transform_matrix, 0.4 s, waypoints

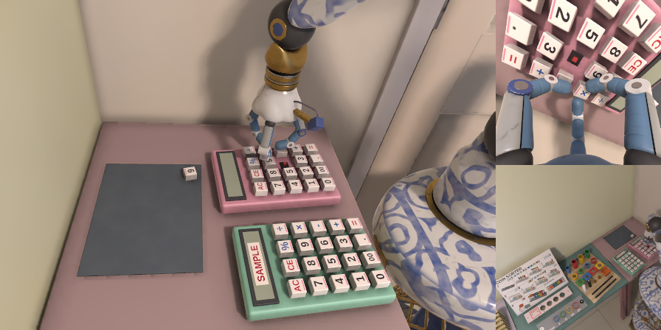R 404 -167 42, -1 1 -100, 100 10 -1, 23, tips 0 -19 132, 18 9 133, -17 9 133. Base. Camera 561 385 505, -16 -73 -67, -99 11 11
matrix: -0.095 0.995 -0.007 0.404 0.995 0.095 0.008 -0.167 0.008 -0.007 -1.000 0.042; gripper: 0.023; thumb: 0.000 -0.019 0.132; index: 0.018 0.009 0.133; middle: -0.017 0.009 0.133
base: 0.000 0.000 0.000

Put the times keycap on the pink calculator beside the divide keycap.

gripper: 0.024; thumb: 0.000 -0.021 0.132; index: 0.018 0.010 0.132; middle: -0.017 0.010 0.132
